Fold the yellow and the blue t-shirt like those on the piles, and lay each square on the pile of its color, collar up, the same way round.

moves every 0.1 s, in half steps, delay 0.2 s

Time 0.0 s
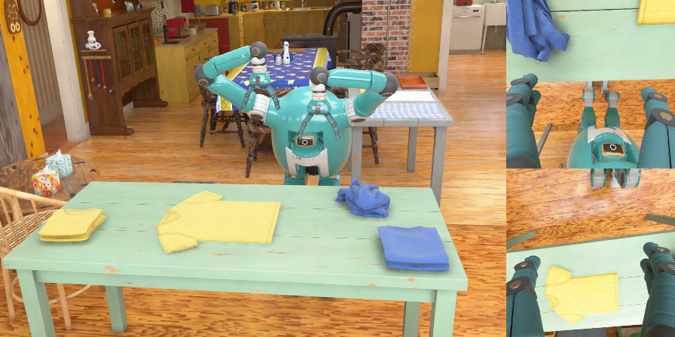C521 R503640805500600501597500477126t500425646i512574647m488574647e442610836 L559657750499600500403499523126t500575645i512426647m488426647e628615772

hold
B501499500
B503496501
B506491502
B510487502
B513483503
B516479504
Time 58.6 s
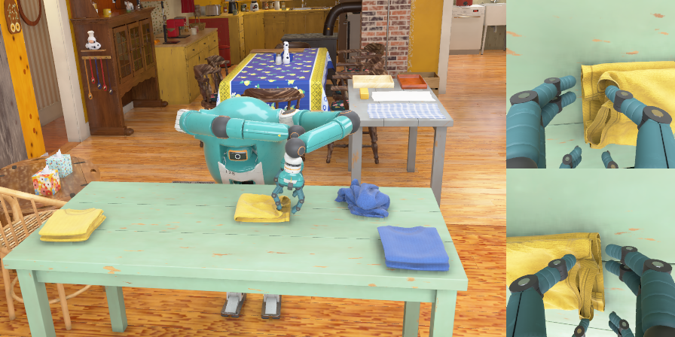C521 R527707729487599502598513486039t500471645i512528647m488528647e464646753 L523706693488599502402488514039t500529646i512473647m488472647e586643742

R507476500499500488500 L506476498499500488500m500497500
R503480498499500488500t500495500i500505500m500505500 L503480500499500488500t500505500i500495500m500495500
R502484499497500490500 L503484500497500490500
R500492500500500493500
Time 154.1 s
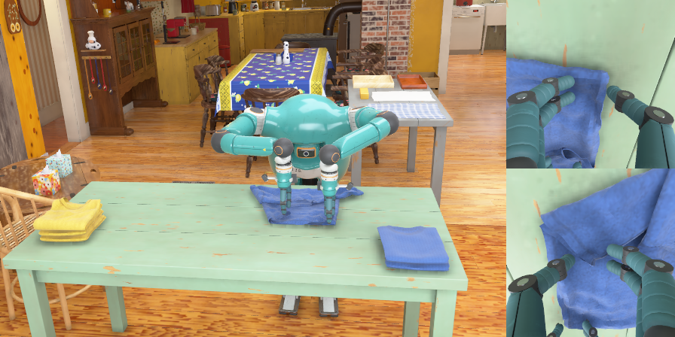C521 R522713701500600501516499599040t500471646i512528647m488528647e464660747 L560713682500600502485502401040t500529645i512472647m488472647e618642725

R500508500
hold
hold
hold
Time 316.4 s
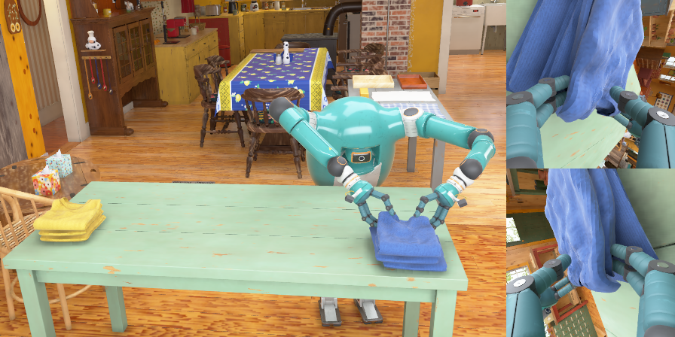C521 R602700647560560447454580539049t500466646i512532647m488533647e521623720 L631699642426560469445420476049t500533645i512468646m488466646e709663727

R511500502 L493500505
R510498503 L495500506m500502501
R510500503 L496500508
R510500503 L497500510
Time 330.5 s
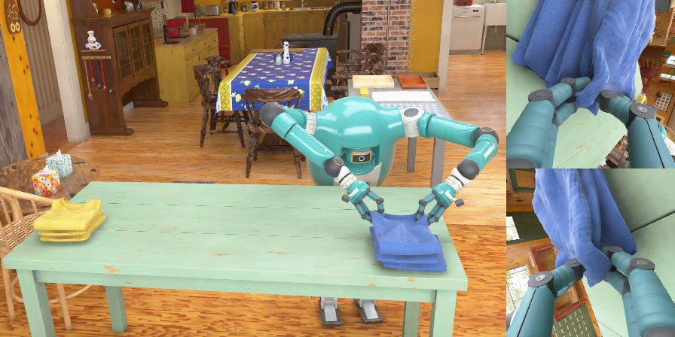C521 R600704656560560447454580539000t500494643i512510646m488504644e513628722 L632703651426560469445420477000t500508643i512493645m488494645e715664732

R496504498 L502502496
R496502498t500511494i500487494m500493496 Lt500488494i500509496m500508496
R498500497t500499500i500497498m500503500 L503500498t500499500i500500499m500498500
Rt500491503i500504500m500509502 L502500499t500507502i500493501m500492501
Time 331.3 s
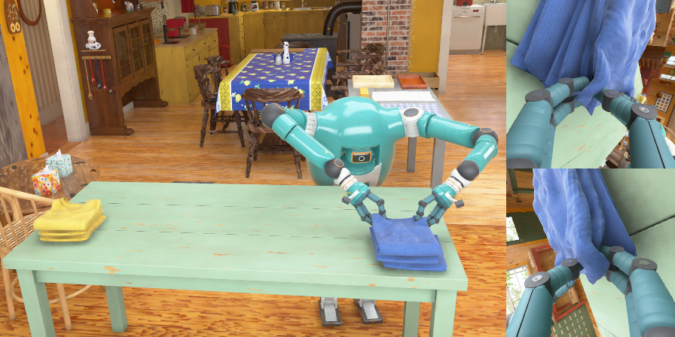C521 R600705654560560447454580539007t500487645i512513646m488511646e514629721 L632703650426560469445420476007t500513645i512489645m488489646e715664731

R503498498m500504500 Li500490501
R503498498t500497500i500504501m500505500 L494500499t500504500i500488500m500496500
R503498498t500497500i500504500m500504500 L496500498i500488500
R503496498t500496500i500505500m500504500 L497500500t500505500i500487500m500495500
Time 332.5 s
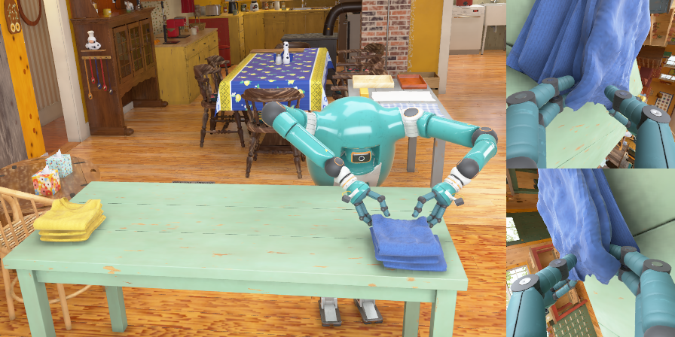C521 R600703654560560447454580539035t500473646i512526646m488525647e514627722 L632702649426560469445420477037t500527646i512471646m488475647e714663731

R483498504t500497500i500502500m500502500 L516500498t500502500m500498500
R485498503t500498500 L516500498
R485498503t500498500i500502500m500502500 L516500498t500502500m500498500
R485498503 L515500497i500496500
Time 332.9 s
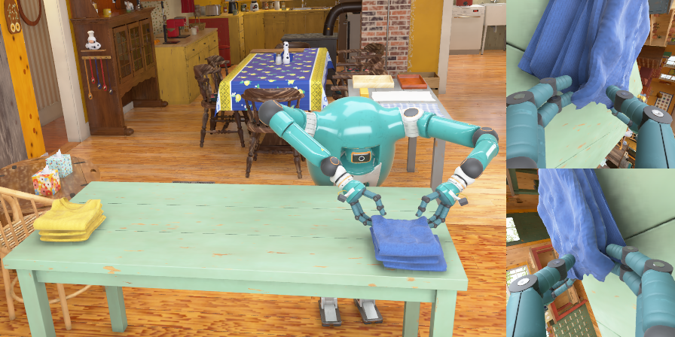C521 R596703655560560447454580539039t500471646i512528647m488527647e511626723 L635701649426560469445420476041t500529646i512469647m488473647e715664732

R484498502t500498500i500502500m500502500 L515498497t500502500m500498500
R483498500 L512496496
R484498502i500502500m500502500 L512496496t500502500i500501500m500498500
R484498502t500499500 L512498496i500503500
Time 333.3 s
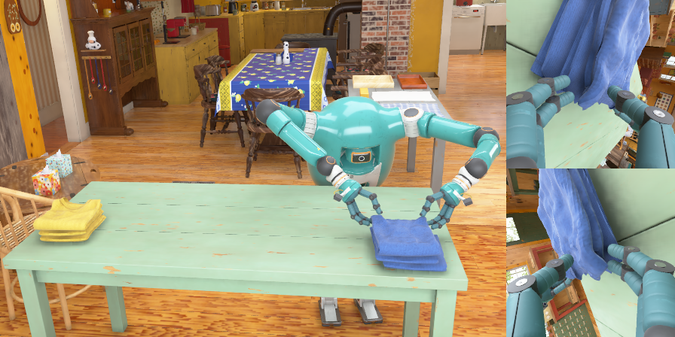C521 R593702656560560447454580539043t500469646i512529647m488529647e509626725 L639701648427560469445420476045t500531646i512466647m488471647e716664733

R484498502t500498500i500502500m500502500 L514498495t500502500m500498500
R484498502 L514496495
R483498500m500502500 L514496495i500501500m500498500
R486498500i500501500 L512498496
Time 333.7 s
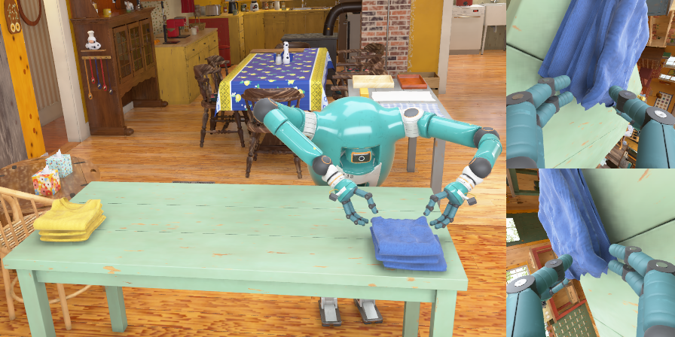C521 R589702656560560447454580539046t500468646i512531647m488531647e507625727 L641701648426560469445420476047t500532646i512467647m488469647e717664733

R488498501 L509498496t500501500i500499500
R490498500 L508498497
hold
R497500500 L502500499
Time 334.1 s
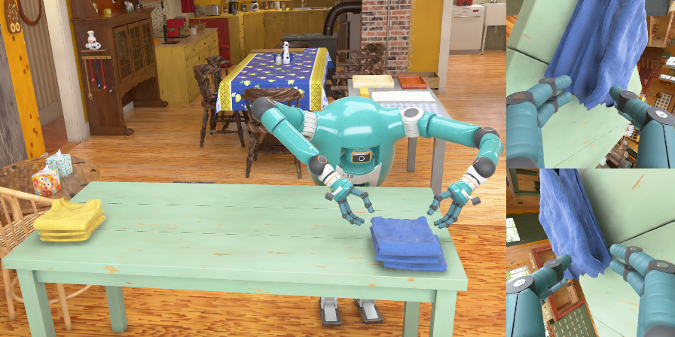C521 R586701656560560447454580539049t500467646i512532647m488533647e505624728 L644700647426560469445420476048t500533646i512468647m488468647e717664733

L502500499
hold
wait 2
R499500496t500499500i500501500m500501500 L503496500500496497500t500501500m500499500
R500500493t500498500i500502500m500502500 L504490499502492496500t500502500i500498500m500498500
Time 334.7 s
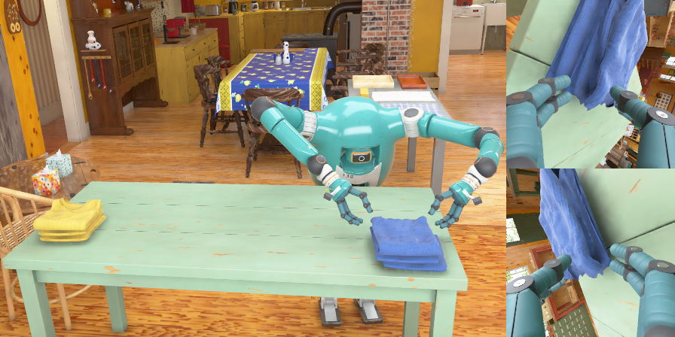C521 R585701656560560447454580539049t500467646i512532647m488533647e505624729 L645700646426560469445420476049t500534646i512467647m488468647e717664733

R497500490 L509482499504488495500
R497500485t500497500i500503500m500503500 L513480501506484491500t500503500i500497500m500497500e506462505
R498500480 L513474501506480488500e507448510
R498500477t500496500i500504500m500503500 L512468499508476487500t500503500i500497500m500496500e503450508
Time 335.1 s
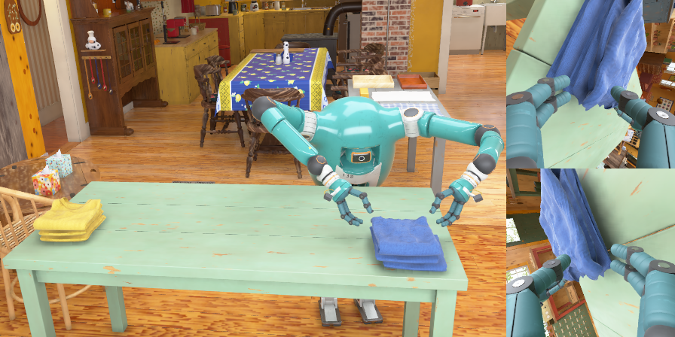C521 R585701654560560447454580539051t500465646i512534647m488534647e506624728 L646698646430563466444422472052t500535646i512466647m488466647e718661734

R495502476 L509466499510474486500
R495502476t500496500i500504500m500503500 L507466500510474486500t500504500i500496500m500496500
R497502475t500498500m500503500 L503464500511474487500t500503500
R498502477t500497500i500503500m500504500 L500464500512474489500t500504500i500496500m500497500
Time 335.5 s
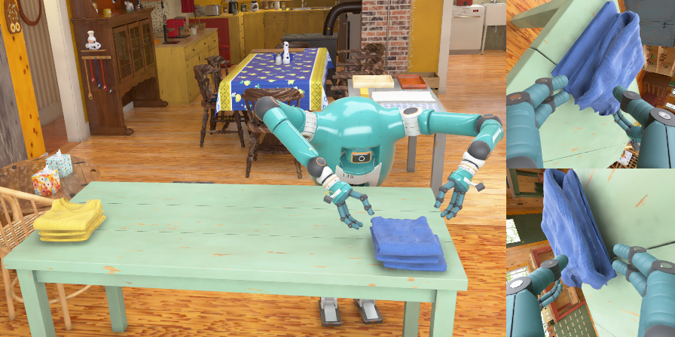C521 R585701649560560447454580539058t500462646i512537647m488536647e509623727 L649692646443571459443430458057t500538646i512463647m488463647e718650736

R498502477 L497464500513474491500m500497500
R495502476t500497500i500503500m500503500 L496464498513474491500t500504500i500496500m500496500
R497502478 L496464498513474491500
R498502477t500498500i500503500m500502500 L496464498514474492500t500504500i500496500m500496500
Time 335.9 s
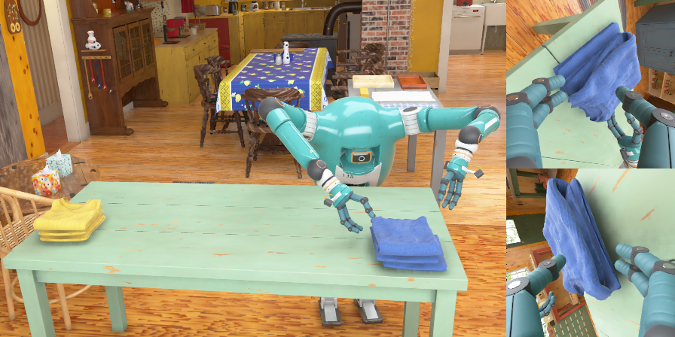C521 R584702644560560447454580540064t500459646i512540646m488540647e512624724 L649684646457579456448439441065t500542646i512460647m488460647e715642734

R498504477t500498500m500502500 L494464499514474492500
R498504477i500501500 L493464497513474491500t500504500i500496500m500496500
R500504476 L490462497513474491500
R503502476e524502488 L489462498514474492500t500504500i500496500m500496500
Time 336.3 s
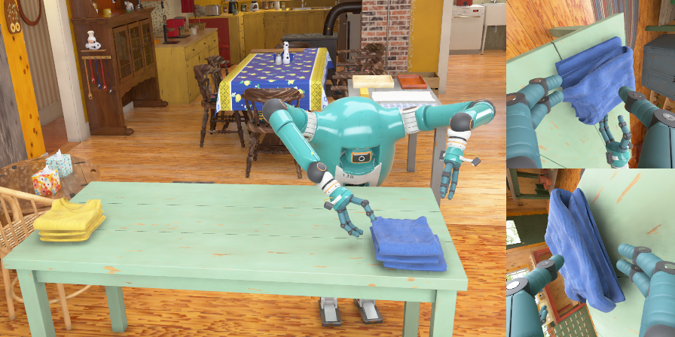C521 R584703639560560447454580539068t500457646i512543646m488542647e516625722 L649676646471586457458449425072t500545646i512456647m488456647e708635731

R503504476 L488462496514474492500
R504504478 L487462495514474492500t500503500i500497500m500497500
R502506482 L486468498511478492500
R503502483 L487472499510482493500i500498500m500498500
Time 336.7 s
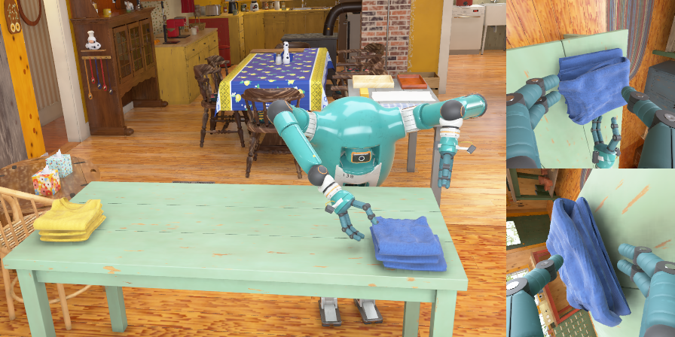C521 R584703633560560447454580539070t500456646i512543646m488543647e520626719 L647668645484591463472460413080t500549646i512452647m488452647e697628728

R501502487e504510495 L490480500507486495500
R501502492e498510497 L492486499505490497500
Re498508497
R500498497
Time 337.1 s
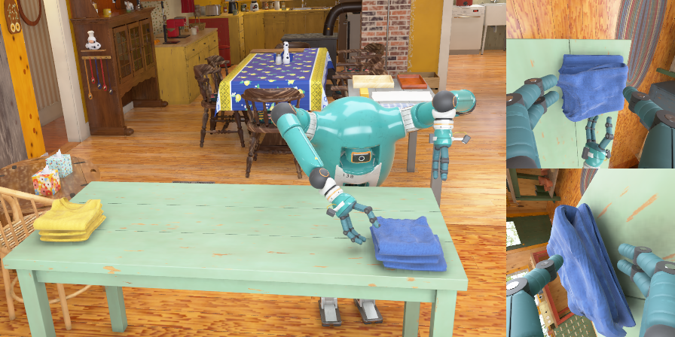C521 R584704630560560447454580539070t500456646i512543646m488543647e523628718 L644662645494595469483468407083t500551646i512450647m488450647e687624725

hold
hold
hold
hold
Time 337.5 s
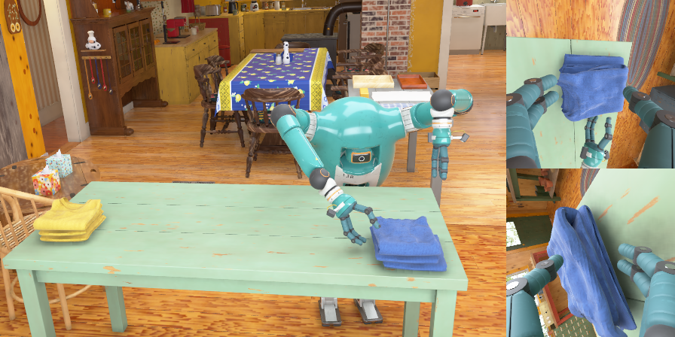C521 R585704629560560447454580540070t500456646i512543646m488543647e523629717 L644661645495595470485469406084t500551646i512450647m488450647e685624724

R503502500 L500500500
R507500500
R509500499
R509500499
R509500499
R509500499
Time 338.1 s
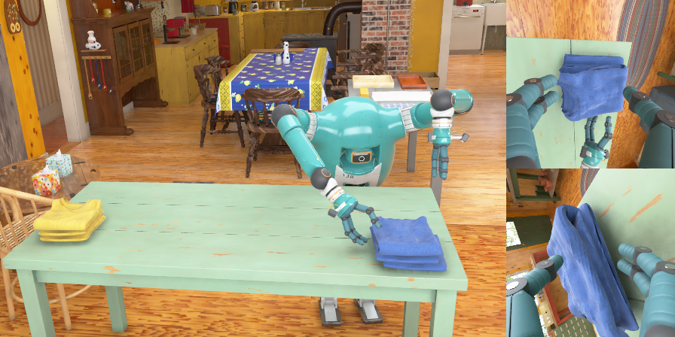C521 R586704629560560447454580539070t500456646i512543646m488543647e524629717 L644661645495595470485469406084t500551646i512450647m488450647e685624724

R510500497
R510500497
R510500500
R512500499
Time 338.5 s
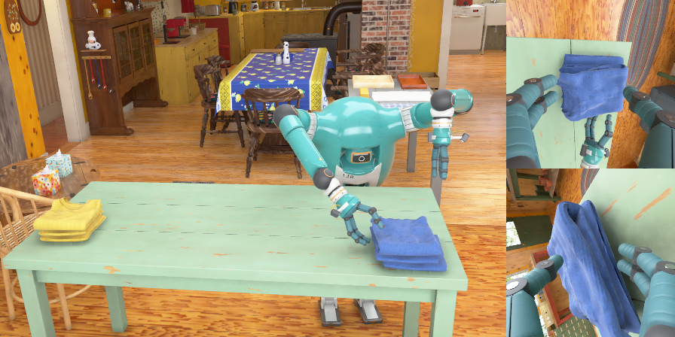C521 R588704629560560447454580540070t500456646i512543646m488543647e525629717 L644661645495595470485469406084t500551646i512450647m488450647e685624724

R512500499
R510502497
R510502497
R510500497m500499500
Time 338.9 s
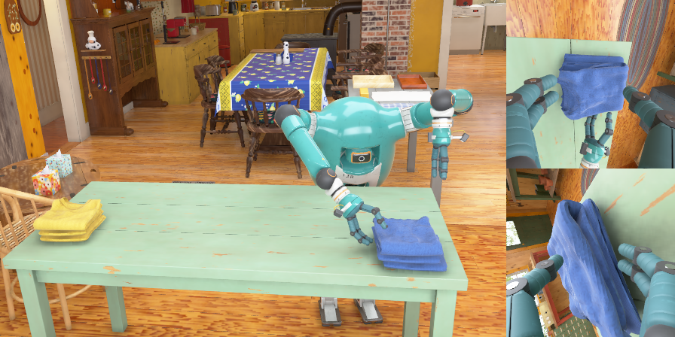C521 R590704628560560447454580539070t500456646i512543646m488543647e527629716 L644661645495595470485469406084t500551646i512450647m488450647e685624724

R510500497
R510500497
R512500499
R510500500
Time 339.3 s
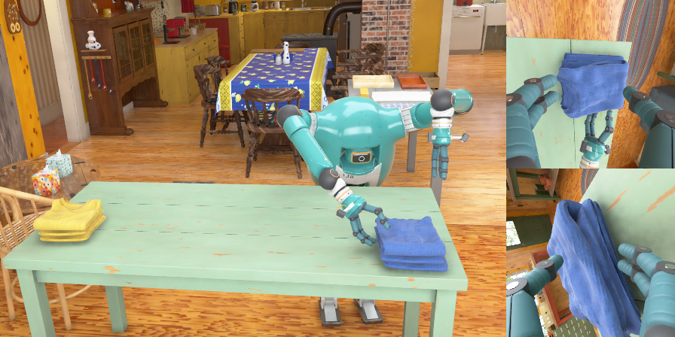C521 R592705628560560447454580540070t500456646i512543646m488543647e528629716 L644661645495595470485469406084t500551646i512450647m488450647e685624724

R509500499
R506500498
hold
hold
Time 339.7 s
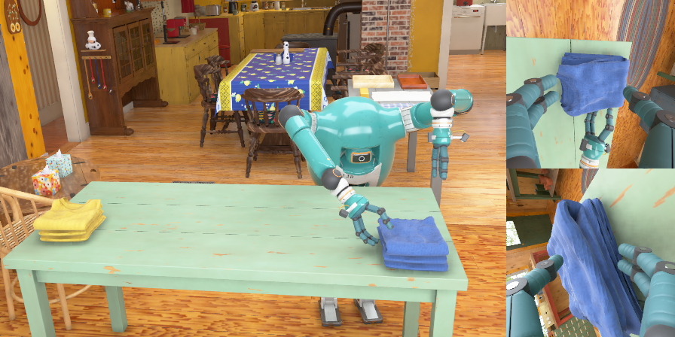C521 R594705628560560447454580540070t500456646i512543646m488543647e530629715 L644661645495595470485469406084t500551646i512450647m488450647e685624724

R489496505
R477492509t500499500i500501500
R469484512500502500500m500501500
R470478516502504503500t500498500i500502500m500502500
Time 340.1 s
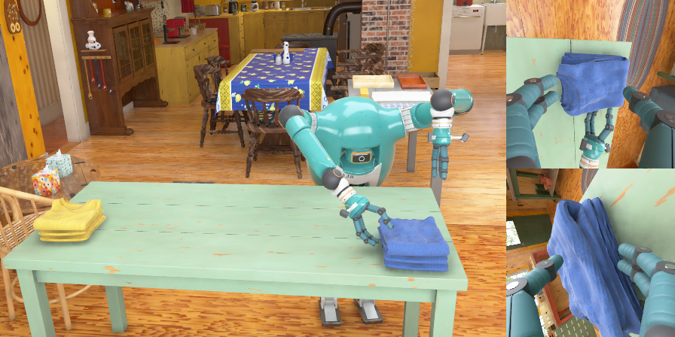C521 R594704628560560447454580540070t500456646i512543646m488543647e529629715 L644661645495595470485469406084t500551646i512450647m488450647e685624724

R481470518506510505500i500502500
R495464518510518507500m500502500e526442523
R503466518510518507500t500498500i500502500m500502500e525452519
R502472513509516506500i500502500e516466516
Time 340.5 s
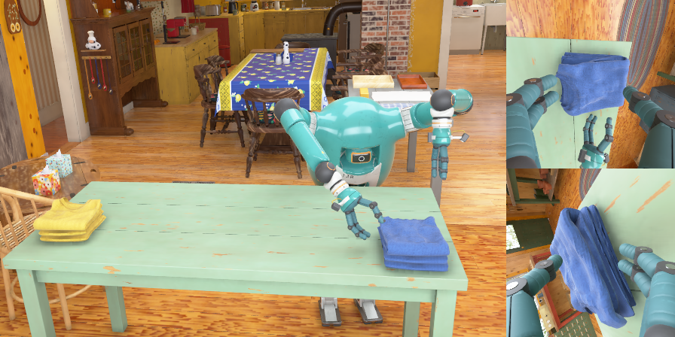C521 R588699631556563446455578543073t500454646i512544646m488544647e527622719 L644661645495595470485469406084t500551646i512450647m488450647e685624724

R501476512508514504500e508474514
R503474510507514503500m500501500e509476513
R504470512508516504500t500498500i500502500m500502500e509474516
R504464517510518507500e514470520
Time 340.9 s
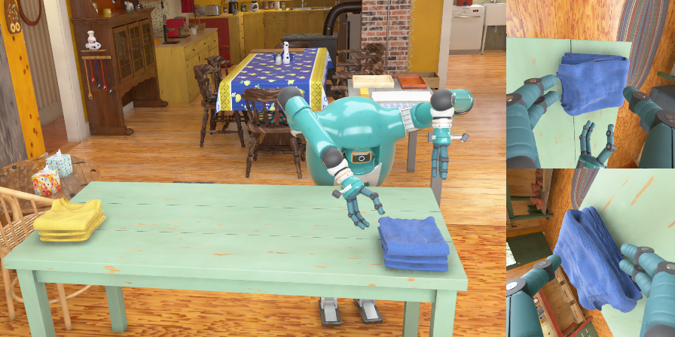C521 R588693635546569444457573553076t500453646i512546647m488546647e530613723 L644661645495595470485469406084t500551646i512450647m488450647e685624724

R503460518511522509500i500502500m500502500e523464523
R503460518513526508500e531464522
R505460518515528504500t500499500e529468521
R508462519517528503500m500501500e526476516
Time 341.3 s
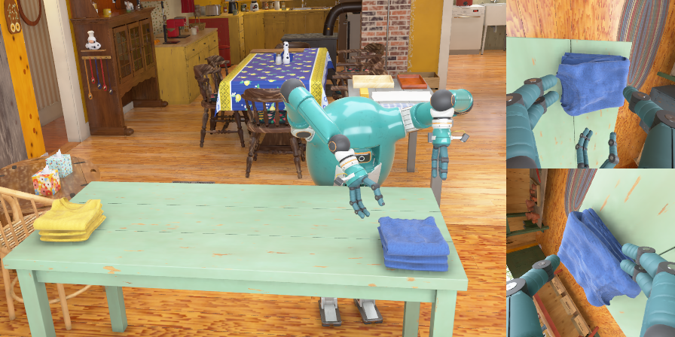C521 R589686638535575444461566564079t500451646i512547647m488547647e533607728 L644661645495595470485469406084t500551646i512450647m488450647e685624724

R511464519517526503500t500499500i500501500e524482513
R514464520514526502500m500501500e521488509
R517466517514526502500t500499500i500501500m500501500e521494505
R517466517516526501500i500501500e522498499
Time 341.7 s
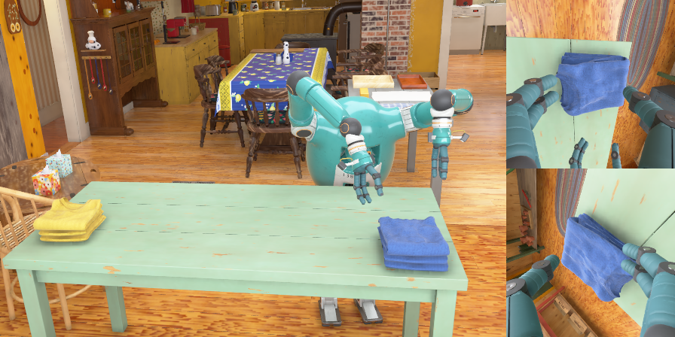C521 R590677642521582447473557578080t500451646i512548647m488548647e539601731 L644661645495595470485469406084t500551646i512450647m488450647e685624724

R519468516516526501500t500499500i500501500m500501500e525502497
R522470517517526503500i500501500m500501500e530506494
R523472515517526503500t500499500i500501500e532510490
R523472515516526501500m500501500e532512487
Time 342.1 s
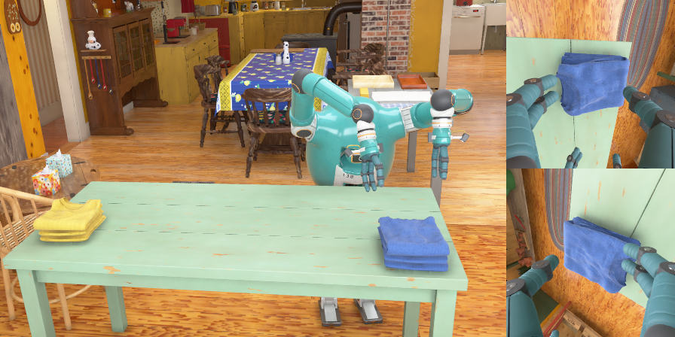C521 R593670646510588454489547587082t500450646i512549647m488549647e544600732 L644661645495595470485469406084t500551646i512450647m488450647e685624724

R523476515514524502500e532516487
R521480512511520502500e530518486
R517486510510516500500t500499500i500501500m500501500e522518487
R512490506507512500500e516514488
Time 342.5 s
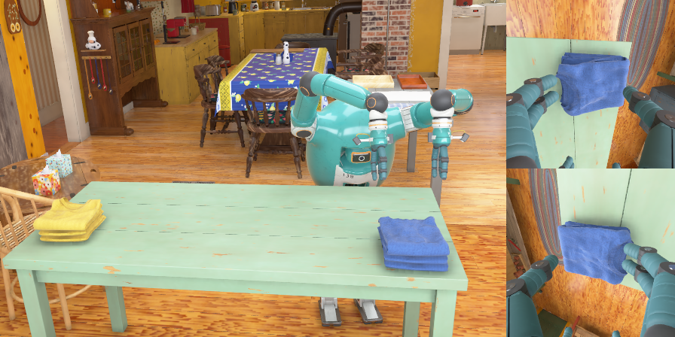C521 R598663650499593464506536593083t500449646i512549647m488549647e551603729 L644661645495595470485469406084t500551646i512450647m488450647e685624724

R508494504504508502500e511510492
Re507506495
hold
hold
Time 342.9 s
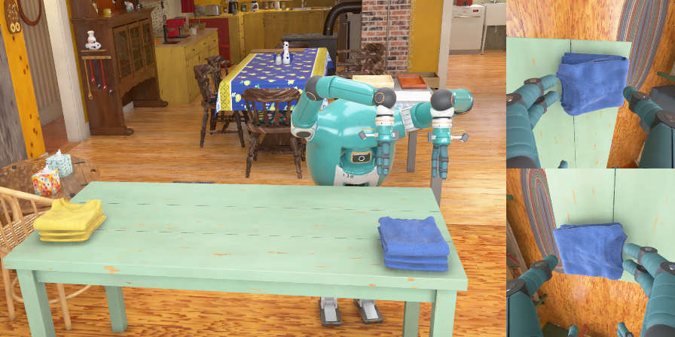C521 R601661652495595469515531594084t500448646i512550647m488550647e555606727 L644661645495595470485469406084t500551646i512450647m488450647e685624724

hold
hold
hold
hold
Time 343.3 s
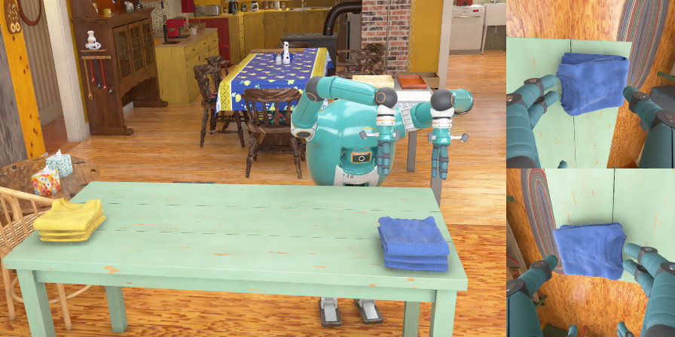C521 R601661652495595469515531594085t500448646i512550647m488550647e555606727 L644661645495595470485469406084t500551646i512450647m488450647e685624724

hold
hold
hold
hold
